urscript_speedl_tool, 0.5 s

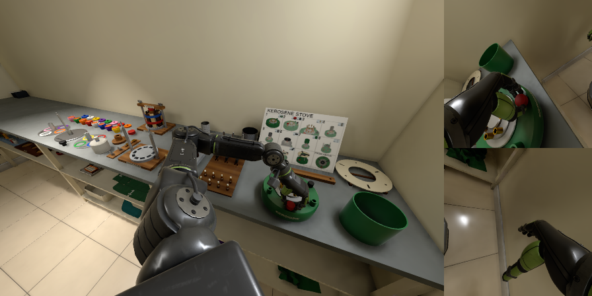R 317 926 -304, -1 97 -22, 88 12 46, 96, tips 15 -12 123, 21 106 124, 4 106 125, -13 107 122, -28 104 102. L 259 492 338, 1 100 0, -93 1 37, 24, tips 16 -28 124, 25 -66 126, 5 -67 126, -10 -41 57, -22 -42 52. Base. Head 66 35. Camera 1437, 0 57 82, 100 0 0

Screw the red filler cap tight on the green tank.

speedl(in_tool([0.000, 0.000, 0.000, 0.00, 0.00, 0.00]), a=5) # right
rq_move(0) # right
set_thumb([0.000, 0.000, 0.000]) # right
set_index([0.000, 0.000, 0.000]) # right
set_middle([0.000, 0.000, 0.000]) # right
set_ring([0.000, 0.000, 0.000]) # right
set_little([0.000, 0.000, 0.000]) # right
speedl(in_tool([-0.003, 0.001, 0.001, 0.02, -0.01, 1.68]), a=5) # left
rq_move(236) # left
set_thumb([-0.003, -0.001, 0.000]) # left
set_index([0.000, 0.000, 0.000]) # left
set_middle([0.000, 0.000, 0.000]) # left
set_ring([0.001, -0.002, -0.002]) # left
set_little([-0.001, -0.001, -0.002]) # left
set_base([0.000, 0.000, 0.000])
set_head([0.00, 0.00])
